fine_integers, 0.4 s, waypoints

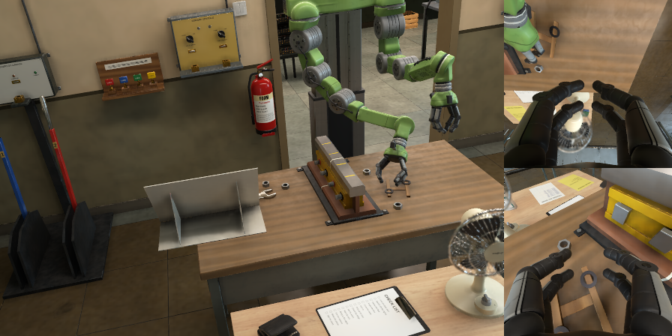R 610 -22 71, 60 -51 -62, -65 -76 0, 47, tips 18 -32 147, 18 31 147, -18 32 146, -18 -32 146. L 621 199 263, 26 -1 -97, 0 100 -1, 11, tips 18 14 147, 18 -14 147, -18 -14 146, -18 14 147. Base. Camera 2158 -726 1099, -87 9 -48, 16 98 -12
61008,-2158,7101,24203,-8928,11781,4685,1849,-3159,14653,1842,3127,14652,-1842,3181,14627,-1842,-3154,14649,62146,19851,26276,-7,28804,-121,1140,1816,1373,14657,1842,-1367,14651,-1842,-1421,14643,-1842,1396,14675,0,0,0

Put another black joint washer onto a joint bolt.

60861,-2103,3017,24203,-8931,11779,4756,1849,-3182,14659,1842,3185,14620,-1842,3166,14628,-1842,-3145,14655,62077,19856,26277,-8,28809,-128,1123,1818,1380,14657,1842,-1365,14668,-1842,-1459,14692,-1842,1425,14652,-1,-9,-1
